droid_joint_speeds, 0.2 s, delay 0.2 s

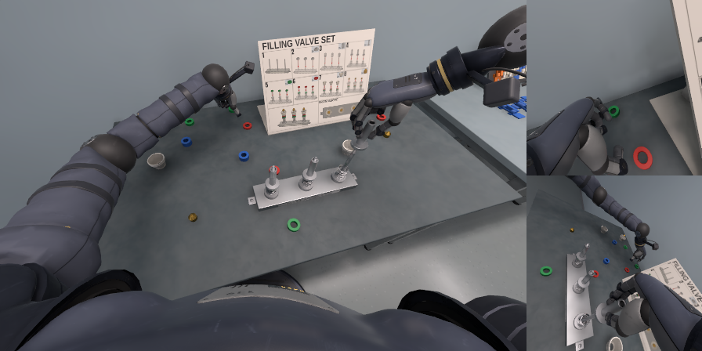R joints 113 69 -99 114 119 -64 -27, 447 -215 212, 0 1 -100, 34 94 1, 9, tips 15 34 124, 23 58 125, 6 58 124, -10 43 56, -22 42 51. L joints 68 26 -63 76 37 -74 76, 716 143 61, 12 -25 -96, -90 -44 1, 29, tips 16 -16 107, 16 -77 107, 6 -44 75, -10 -40 66, -22 -39 60. Torso joints 685. Base. Camera 121 4 504, 55 3 -83, 6 -100 0

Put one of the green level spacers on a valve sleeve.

[0.00, 0.00, 0.00, 0.00, 0.00, 0.00, 0.00, 1.00, 0.000, 0.000, 0.000, 0.000, 0.000, 0.000, 0.000, 0.000, 0.000, 0.000, 0.000, 0.000, 0.000, 0.000, 0.000, 0.08, -0.42, 0.05, -0.94, -0.28, 0.16, 0.36, 0.70, 0.000, 0.000, 0.000, 0.000, 0.000, 0.000, 0.000, 0.000, 0.000, 0.000, 0.000, 0.000, 0.000, 0.000, 0.000, 0.000, 0.000, 0.000, 0.00]
